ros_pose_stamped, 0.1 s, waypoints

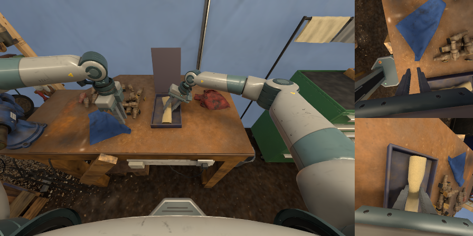R 667 60 87, 0 53 -85, -1 85 53, 34. L 501 260 190, 0 0 -100, 100 0 0, 22. Base. Head 0 50. Camera 134 1 641, 64 0 -77, 0 -100 0
right_pose: {position: {x: 0.6669, y: 0.0596, z: 0.0867}, orientation: {x: 0.005, y: -0.962, z: -0.274, w: 0.001}}
right_gripper: {position: 0.0341}
left_pose: {position: {x: 0.5010, y: 0.2601, z: 0.1905}, orientation: {x: -0.709, y: -0.705, z: 0.001, w: 0.001}}
left_gripper: {position: 0.0217}
base: {forward: 0.0000, left: 0.0000, turn_left: 0.000}
head: {pan: 0.001, tilt: 0.873}

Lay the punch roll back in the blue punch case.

right_pose: {position: {x: 0.6661, y: 0.0503, z: 0.0840}, orientation: {x: 0.005, y: -0.972, z: -0.236, w: 0.001}}
right_gripper: {position: 0.0241}
left_pose: {position: {x: 0.5008, y: 0.2602, z: 0.1906}, orientation: {x: -0.709, y: -0.705, z: 0.001, w: 0.001}}
base: {forward: 0.0000, left: -0.0006, turn_left: 0.001}
head: {pan: 0.004, tilt: 0.873}
